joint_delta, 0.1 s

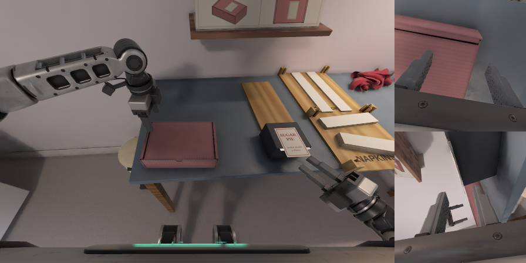R joints 24 94 -99 114 -118 -60 84, 295 -328 83, 83 54 -12, -14 -1 -99, 35. L joints 77 38 -83 99 80 -91 -33, 451 152 115, -1 0 -100, 100 -5 -1, 75. Torso joints 404. Base. Head 0 53. Camera 114 0 489, 60 0 -80, 0 -100 0

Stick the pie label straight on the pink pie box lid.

R516488523491508533516500 L500501500503497501502463 B500500500
